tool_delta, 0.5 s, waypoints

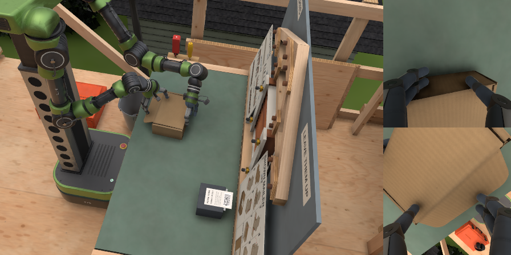R -86 1372 1168, 22 97 8, -78 22 -59, 109, tips 0 -63 146, 12 63 146, -12 62 147. L 82 1394 1100, -1 97 -24, -34 -24 -91, 70, tips 0 44 146, 12 -43 147, -12 -43 147. Base. Camera 1472, 5 80 60, 100 -6 0

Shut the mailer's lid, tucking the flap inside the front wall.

R524490511523482507499t500500500i500497502m500500500 L500500500500500500501t500500500i500500500m500500500 B500500499
